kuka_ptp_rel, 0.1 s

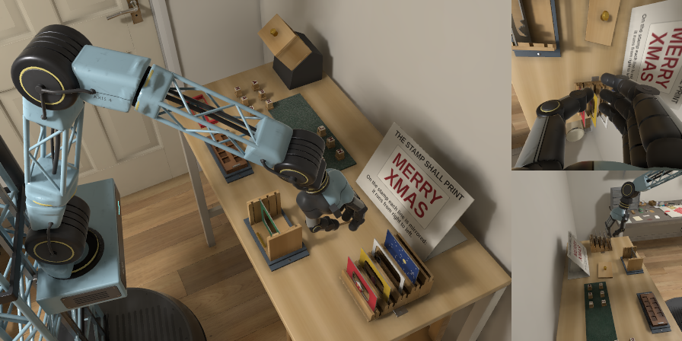R joints 9 14 -14 104 21 46 -46, 710 -182 180, 35 8 -93, 91 19 36, 9, tips 0 -17 176, 30 15 178, 0 15 178, -30 15 178. Torso joints 405. Base. Camera 436 -848 1163, 9 66 -75, 97 -22 -7

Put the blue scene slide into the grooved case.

PTP_REL {A1 1.46, A2 1.83, A3 0.46, A4 -2.54, A5 1.74, A6 0.09, A7 -1.84}
GRIP(8.8)
